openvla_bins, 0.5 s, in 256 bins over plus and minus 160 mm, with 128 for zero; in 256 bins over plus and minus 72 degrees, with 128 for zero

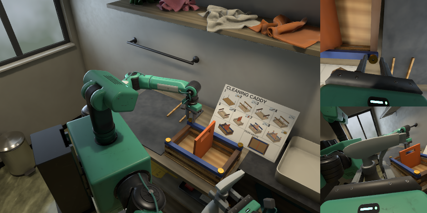R 194 282 757, -61 -47 64, 78 -24 57, 51. L 178 73 1331, 2 80 60, -68 -43 60, 37. Base. Camera 1000, -2 -79 -61

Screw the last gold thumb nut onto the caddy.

128 128 128 128 128 128 107 128 128 128 127 45 65 86 128 128 128
